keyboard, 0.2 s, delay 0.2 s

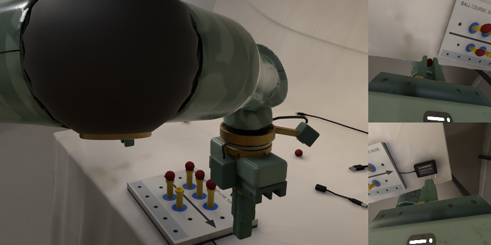R 82 322 467, 1 100 0, 45 0 -89, 0. L -123 322 797, 0 100 1, 45 1 -89, 14. Base. Camera 1168, 0 34 94, 100 0 0

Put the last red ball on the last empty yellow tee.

L> d31 s37 x2
